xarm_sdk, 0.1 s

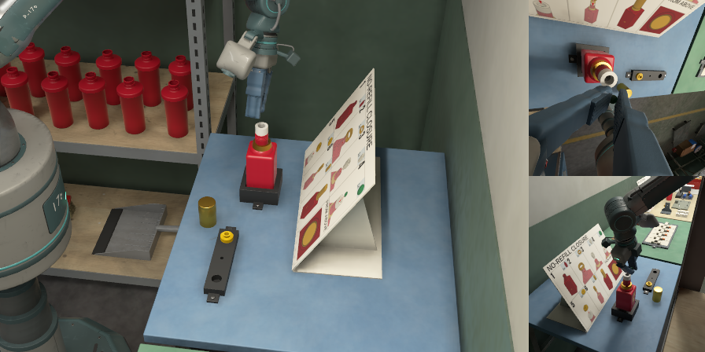R 602 126 1033, -12 -37 -92, -29 -88 39, 9. Base. Camera 634 -1204 1955, -1 77 -64, 100 1 0
arm.set_servo_cartesian([601.9, 126.3, 1033.0, 157.2, -0.2, -18.1])
arm.set_gripper_position(87)
base.move(0.0, 0.0, 0.0)

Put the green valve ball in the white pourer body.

arm.set_servo_cartesian([609.8, 123.1, 1025.6, 157.2, -0.2, -18.1])
arm.set_gripper_position(61)
base.move(-0.2, 0.0, 0.0)
